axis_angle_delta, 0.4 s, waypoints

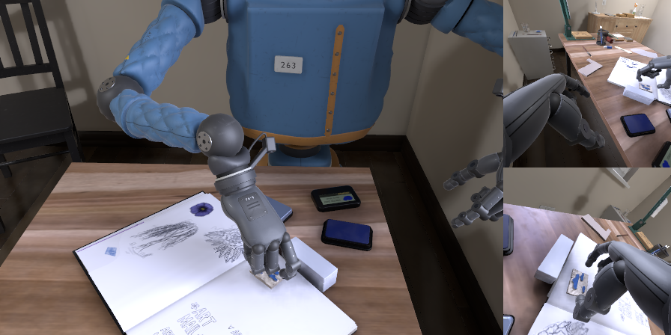R 629 -93 40, 1 1 -100, 83 56 1, 36, tips 17 10 113, 27 82 115, 6 44 75, -13 40 67. L 554 221 113, -12 -63 -77, -99 9 9, 53, tips 17 1 124, 28 -93 125, 6 -44 75, -13 -40 66. Camera 1109 -92 570, -82 -4 -58, -4 100 -1

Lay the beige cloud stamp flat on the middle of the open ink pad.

right position: -0.1 0.0 -1.7; rotation: 0.67 0.12 -0.73 0.7; gripper: 3.6; thumb: 0.0 0.0 0.0; index: 0.0 0.1 0.0; middle: 0.0 0.0 0.0; ring: 0.0 0.0 0.0
left position: 0.0 0.0 0.0; gripper: 5.2; thumb: 0.0 0.0 0.0; index: 0.0 0.0 0.0; middle: 0.0 0.0 0.0; ring: 0.0 0.0 0.0
